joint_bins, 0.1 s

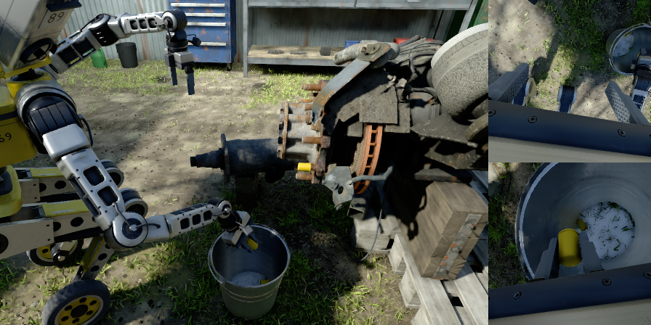R joints 6 42 -18 77 21 -52 86, 456 -461 287, 42 -27 -87, -87 -38 -31, 27. L joints 116 -5 -95 58 -65 97 -117, 461 -68 742, 0 0 -100, 0 -100 0, 110. Torso joints 26. Camera 5 -991 1096, 51 65 -56, 78 -62 0

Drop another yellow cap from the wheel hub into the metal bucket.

128 128 128 128 128 128 128 128 128 128 128 128 128 128 128 255 128
